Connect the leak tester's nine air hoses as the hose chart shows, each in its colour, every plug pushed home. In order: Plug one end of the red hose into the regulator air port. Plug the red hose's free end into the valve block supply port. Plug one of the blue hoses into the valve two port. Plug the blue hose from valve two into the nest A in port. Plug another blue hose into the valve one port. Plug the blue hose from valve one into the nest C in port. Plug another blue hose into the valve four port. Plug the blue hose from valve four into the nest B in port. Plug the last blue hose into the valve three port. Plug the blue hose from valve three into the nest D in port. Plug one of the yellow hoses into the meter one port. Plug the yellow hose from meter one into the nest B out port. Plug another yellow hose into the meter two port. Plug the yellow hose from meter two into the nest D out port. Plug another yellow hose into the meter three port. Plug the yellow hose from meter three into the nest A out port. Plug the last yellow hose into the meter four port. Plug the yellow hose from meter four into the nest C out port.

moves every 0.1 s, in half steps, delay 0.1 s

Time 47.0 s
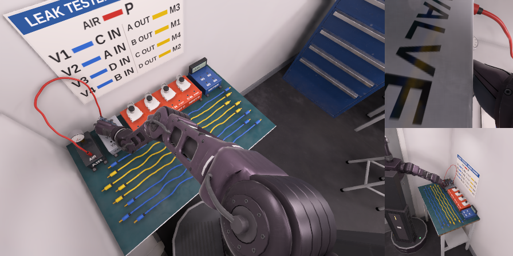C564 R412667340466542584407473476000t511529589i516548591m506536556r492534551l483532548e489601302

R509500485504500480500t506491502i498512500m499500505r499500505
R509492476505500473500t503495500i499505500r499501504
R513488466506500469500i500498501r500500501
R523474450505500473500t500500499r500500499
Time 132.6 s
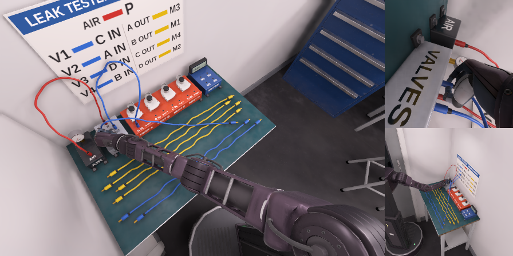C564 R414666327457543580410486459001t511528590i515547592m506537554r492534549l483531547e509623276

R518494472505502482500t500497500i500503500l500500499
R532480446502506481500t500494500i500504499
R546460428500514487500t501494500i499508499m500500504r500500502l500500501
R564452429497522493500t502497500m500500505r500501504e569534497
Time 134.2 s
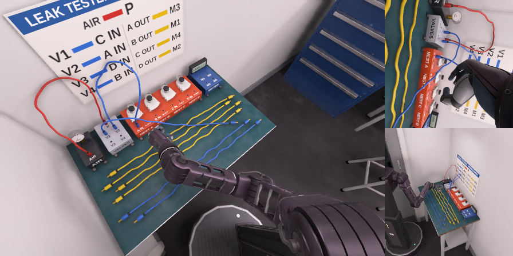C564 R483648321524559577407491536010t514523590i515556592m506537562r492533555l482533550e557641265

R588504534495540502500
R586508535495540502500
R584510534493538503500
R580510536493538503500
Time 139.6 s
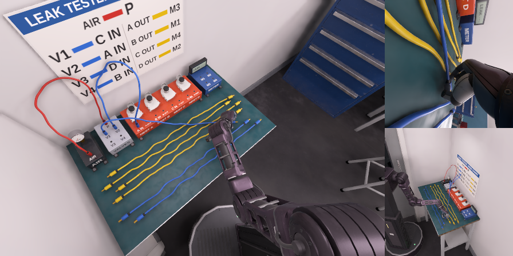C564 R552680349566574510486499599001t516531590i515551592m506537554r491533549l483531546e548643258

hold
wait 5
R500476496498500501500
R496446495499502503500
R481422498500506515500
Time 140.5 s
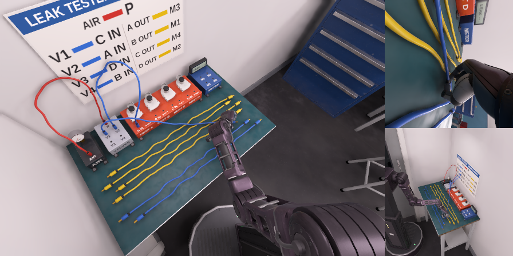C564 R552679349566575509486500599001t516530590i515551593m506537554r491533549l483531546e548643258

R466412498501512526500e441492510
R460414499502514532500e407486512
R457422498502516534500e395476515
R457428498502516534500e395466520
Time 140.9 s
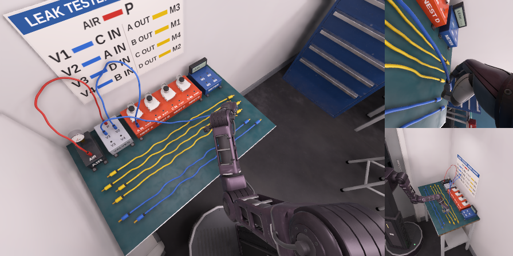C564 R545660348550586505495497600001t516530590i515551593m506537554r491533549l483531546e532640260

R459430497501516535500e392454523
R459430497501514535500e393444525
R459432497502514534500e397434525
R456434496502516534500e403424524
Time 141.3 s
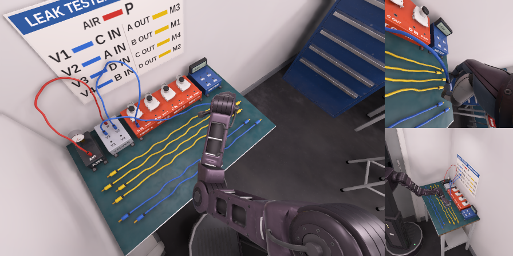C564 R537647348530595502506496600001t516530590i515551593m506537554r491533549l483531546e515633263

R454434497502516534500e407414523
R454434497504516533500e416406519
R454434497504516533500e423400513
R450432496504516533500e428392506
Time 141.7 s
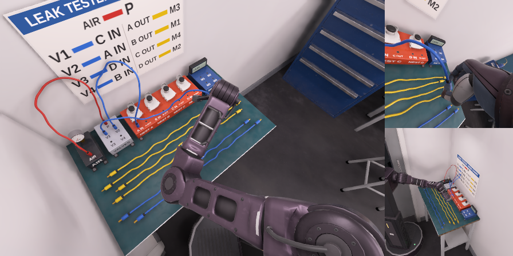C564 R527634348505600503518496598001t516530590i515551593m506537554r491533549l483531546e495615268

R448434497506514532500e438388500
R446434496509514533500e442376489
R443436495509516533500e451374480
R440436494511518533500e464398470
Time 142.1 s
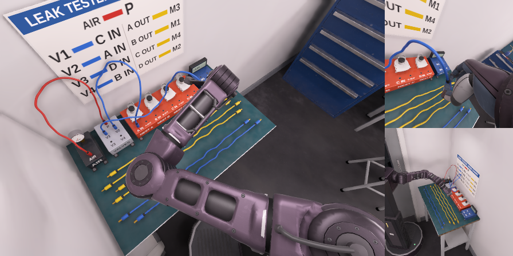C564 R515620348481598508529498596001t516530590i515551593m506537554r491533549l483531546e481591267

R438438495512518532500e476432462
R437448498512516532500e486462465
R442466498512516532500e491480467
R452504505514516531500e495508469
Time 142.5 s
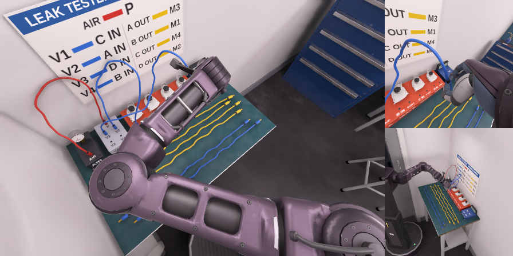C564 R501607348461590519542499591001t516530590i515551593m506537554r491533549l483531546e476575260

R464542508513516529500e498532477
R483578512511514524500e506562489
R499598516509510516500
R507608516508508514500
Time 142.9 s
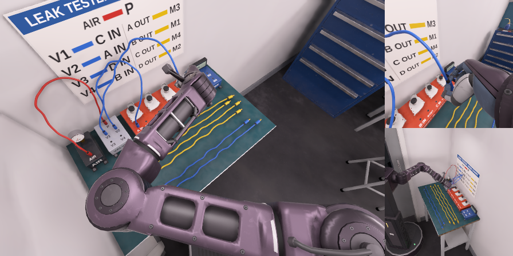C564 R492614350446578532552500585000t515530590i515549592m506537554r491533549l483531546e475580255

R507610516508508514500
R503608516510506513500
R499606516512506517500
R489602520514504522500
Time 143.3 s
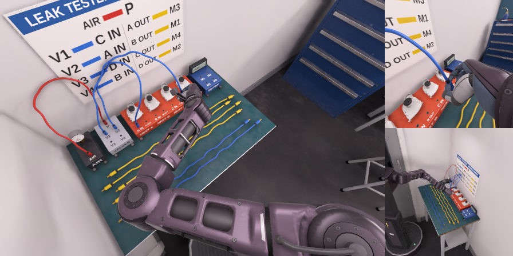C564 R493640355440569541557500582000t514531590i515549592m506537554r491533549l483531546e484605255

R480596523518504525500
R478576519516502521500
R481552511512500517500
R487526506507500510500
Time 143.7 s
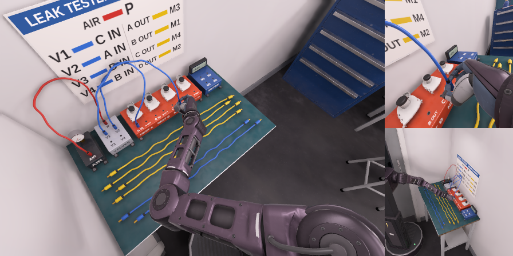C564 R489657360432555549559500581000t514531590i515549592m506537554r491533549l483531546e493618255

R494508501
hold
hold
hold
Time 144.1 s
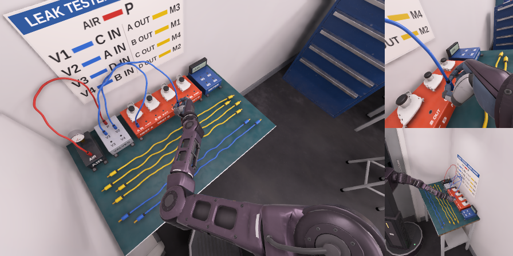C564 R487660361430550550559501581000t514531590i515549592m506537554r491533549l483531546e497622255

hold
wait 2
R490500507501500502500
R476502515500500504500
R467504519
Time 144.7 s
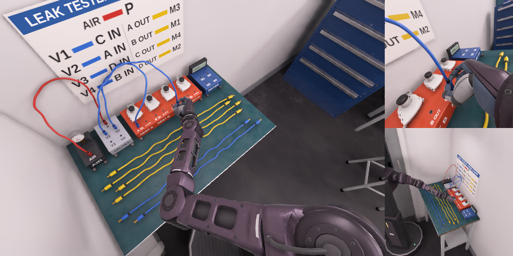C564 R486660361430550550559501581000t514531590i515549592m506537554r491533549l483531546e497622256

R469504519499500503500
R480504509499500503500
R494504501
R501508497
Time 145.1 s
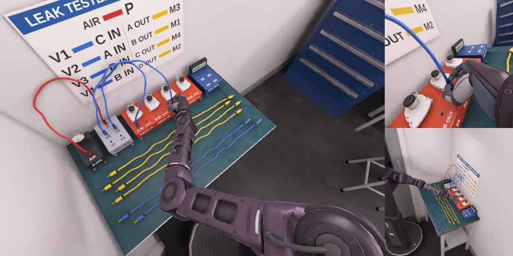C564 R480662365428549550558503581000t514531590i515549592m506537554r491533549l483531546e497621260

R502512499
R502510499
R501506497
hold
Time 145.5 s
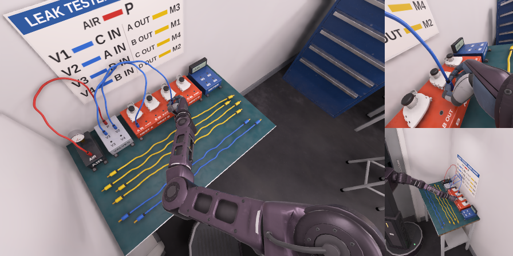C564 R480663365428549550558503581000t514531590i516549592m506537554r491533549l483531546e498622260

hold
hold
R501506497496500491500
R501508497494500481500
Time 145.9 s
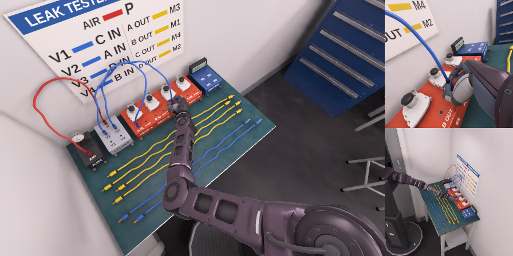C564 R480664365429549550559503581000t514531590i516549592m506537554r491533549l483531546e499622260

R501510497489500476500
R502506499489500481500
R501506497500500491500
R501508497511500499500
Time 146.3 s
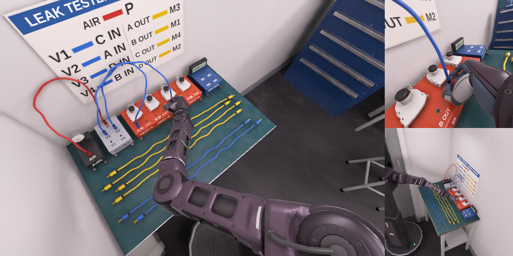C564 R480665365436561547559500581000t515531589i516549592m506537554r491533549l483531546e493615263

R502512495515500500500
R502516495514500496500
R500518496510500493500
R498520495508498494500
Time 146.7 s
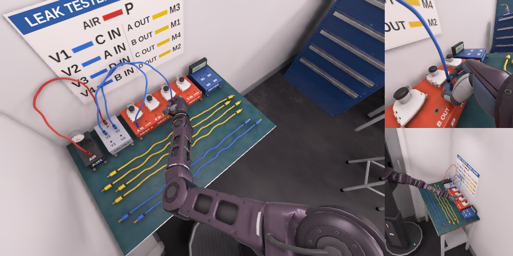C564 R481666365437557553559490580000t517531589i516549592m506537554r491533549l483531546e498621261

R498520495505498496500
R498518495
R499512494502500499500
hold
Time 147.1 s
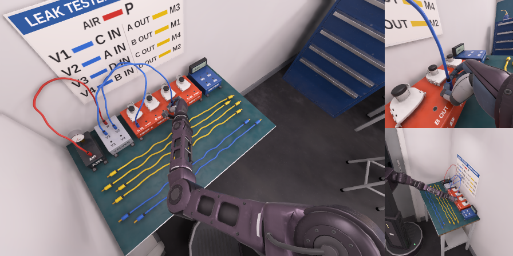C564 R481667365439557555558486580000t518531589i516549592m506537554r491533549l483531546e501624260

hold
R498506495t499515491i503483489
R500502491t500505498i501493497
R514494478t500499500i500501500
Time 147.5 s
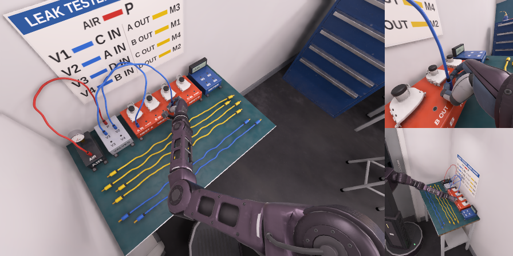C564 R481667365439557555558485580000t518531589i516549592m506537554r491533549l483531546e501625260

R534484463t500497500i500503500
R552468445t500495500i500504499
R559452438500500500500t498494501i499505500m500500504r500500503l500500501
R559442442499496498500t497496501m500500505e489492443
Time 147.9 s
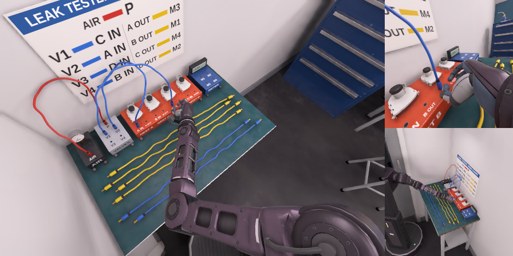C564 R488662357439557555558486580005t518527589i516553592m506537554r491533549l483531546e500626251

R555432448498492496500m500500505l500501503e484484459
R549420458499486494500t498499501m499500505r500500502e478480477
R543414465498482492500r500500502l500501502e484484494
R539408469498480492500t499499500e493492508
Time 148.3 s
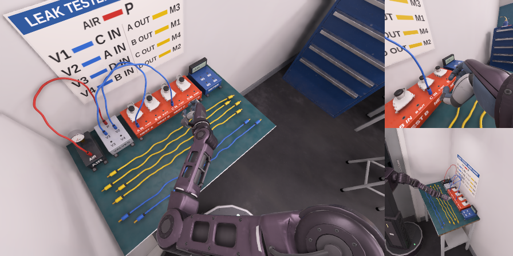C564 R499647347437560550551484584009t515524590i515556592m505537560r492533553l482532549e497623242

R536406473498478492500m500500501r500500502e497498523
R535406475498478490500l500501501
R532412479498478492500
R523438483498484495500
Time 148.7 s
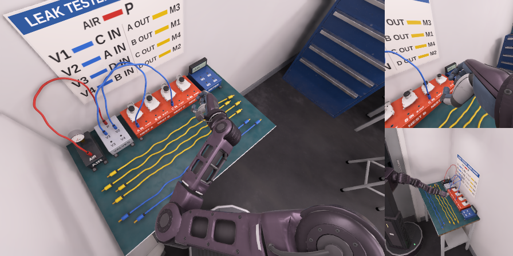C564 R507626341434565538535483592010t514524590i515556592m505536562r492533555l482533550e496622248

R513464490498490496500e513508525
R513472499502496499500e554544517
R514468502504498498500e631594517
R506480495499494498500e689608519
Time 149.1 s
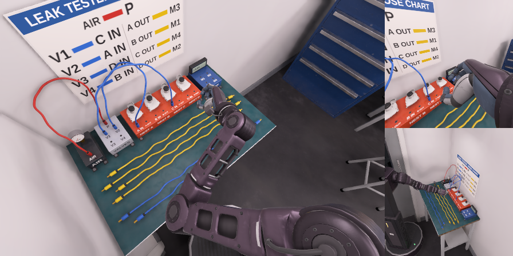C564 R510619340434567535531481593010t514524590i515556592m505536562r492533555l482533550e509632252

R501496488e648568511
Re563524504
hold
hold
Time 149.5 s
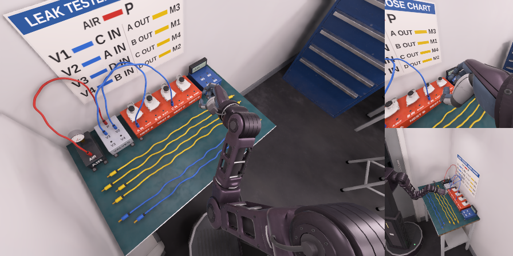C564 R510619338434567533529483594010t514524590i515556592m505536562r492533555l482533550e528641253

hold
hold
R499498498
R490498498500498500500
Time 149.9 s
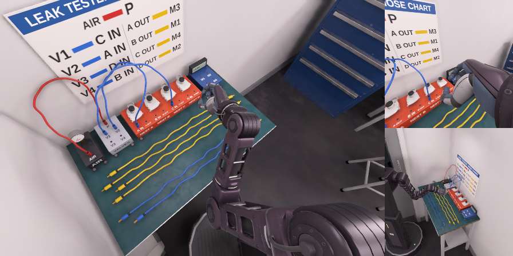C564 R510619339434567533529483594010t514524590i515556592m505536562r492533555l482533550e528641253

R472494497500494500500e505500506
R454492495501490502500e510500508
R437490492503486501500e511500510
R418488485503480501500e510500513
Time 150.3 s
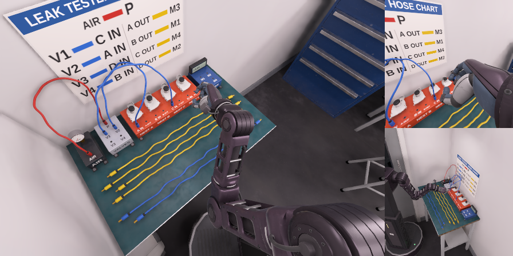C564 R503618338432567529524482595010t514524590i515556592m505536562r492533555l482533550e528640254

R402492472502476499500e512500517
R388496461501472497500e515502518
R378506446500470496500e517502518
R375518428499468494500e519502518
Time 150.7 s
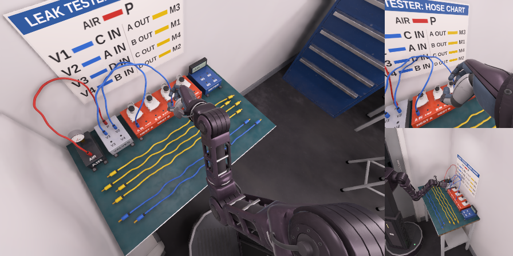C564 R481617332429568518506481598010t514524590i515556592m505536562r492533555l482533550e531640257

R377530409500466491500e522502519
R385546392499464489500e524502518
R396564378498464486500e526500519
R415578367497464484500e526500519
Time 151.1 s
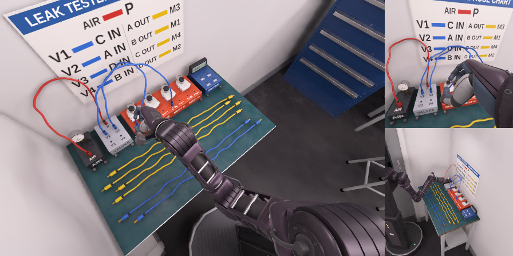C564 R456625312432573500481482597010t514524590i515556592m505536562r492533555l482533550e534641261

R437590362496466482500e527500516
R458600361495466480500e527500516
R480602366497468479500e527498516
R501600377497472479500e526498514
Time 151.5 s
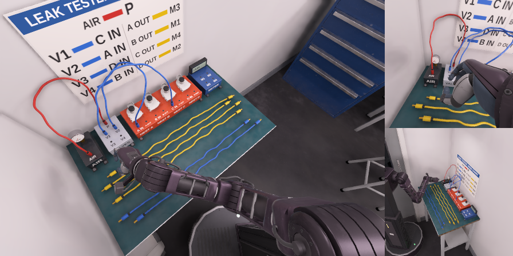C564 R444645283445582484457489589010t514524590i515556592m505536562r492533555l482533550e540641263

R515594390498476481500e524498513
R526586402496480482500e521500512
R530572422497482484500e518498511
R528556441499486487500e513498509
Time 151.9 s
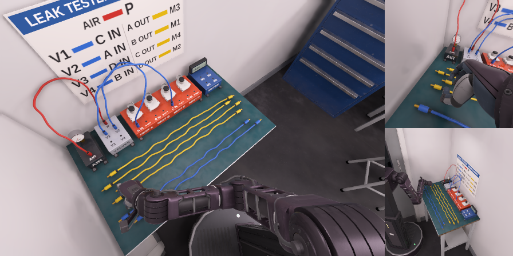C564 R449666259461588474441497581010t514524590i515556592m505536562r492533555l482533550e545641266

R521540460500490491500e510498507
R512522477e504500505
Re502500504
hold
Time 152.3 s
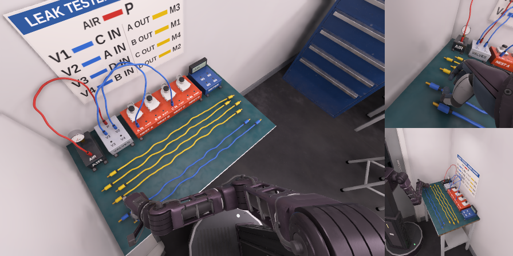C564 R452671254466590473438500578010t514524590i515556592m505536562r492533555l482533550e547641267

hold
R493510490
R485522481
R480530476
R480532476
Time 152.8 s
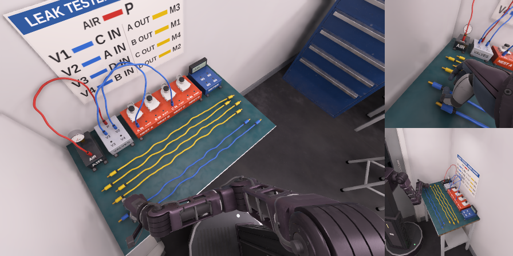C564 R450674252466590473437500578010t514524590i515556592m505536562r492533555l482533550e545641265

R486534484498500501500
R494532492
R500518496500500500500
R501506497
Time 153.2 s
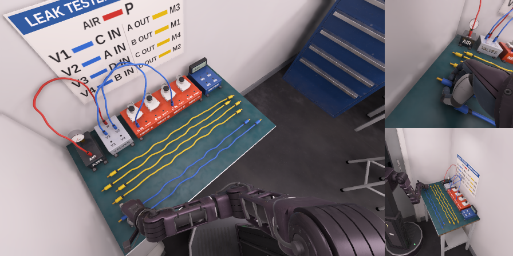C564 R447681249466590472437500578010t514524590i515556592m505536562r492533555l482533550e543642261

hold
Rm500500501
Rt500505500i500495500
hold
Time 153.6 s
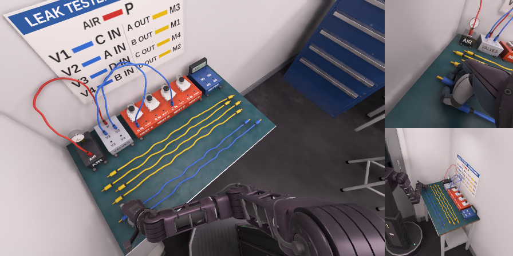C564 R447681249466590472437500578010t514524590i515556592m505536562r492533555l482533550e543642261

R499504498i500495500
Ri500501499
R501504497i500502500
hold
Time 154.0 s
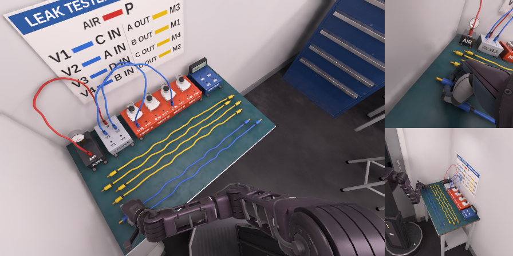C564 R447681249466590472437500578003t515528590i515552592m505536562r492533555l482533550e543642260

Rt500500499i501495499
Rt501509495i502487494m500500498r500501498l500500498
Rt502517489i504480488m500500497r500500497l501500498
Rt502519488i504481487
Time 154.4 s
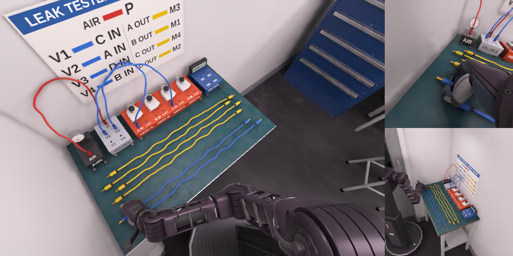C564 R447682249466590472437500578002t515529589i515551591m505536561r492534555l482533550e543642260

Rt503520488i504481488m500500497r500500498l501500498
Rt502516492i503485492r500500498
Rt501511495i502488494m500500497r500500498l500500498
Rt502514493i503486492r500500498l500500498
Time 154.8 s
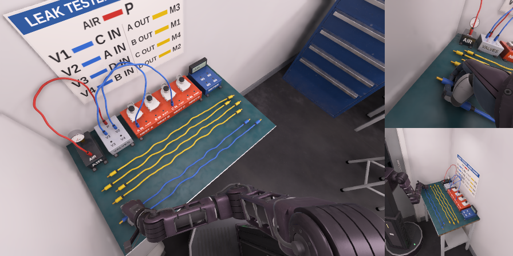C564 R447682249466590472437500578000t515530589i516549590m505536558r492534552l482533547e543642260

Rt502516491i503484490m500500497r500500498
Rt502518489i503482488r500500498l500501498
Rt503519488i504481487l502498501
hold
